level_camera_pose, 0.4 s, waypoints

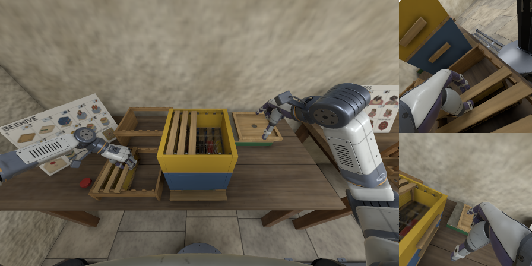R 228 325 367, -25 95 16, 6 -15 99, 71, tips 15 -12 123, 15 103 124, 6 43 74, -10 40 66, -22 39 60. L -358 587 338, 0 100 0, -100 0 0, 26, tips 15 -26 124, 24 -67 125, 7 -68 126, -10 -40 66, -22 -39 59. Base. Head 0 46. Camera 684, 0 72 70, 100 0 0
R557581342475595516506485599071t500500500i500500500m500500500r500500500l500500500 L410647334500600500400500500026t500500500i500500500m500500500r500500500l500500500 B500500500 E500500

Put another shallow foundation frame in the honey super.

R557582342475595516506485599071t500501500i500502500m500500501 L410647334500600500400500500006t500492498i499506499m499507499r500500499l501500499
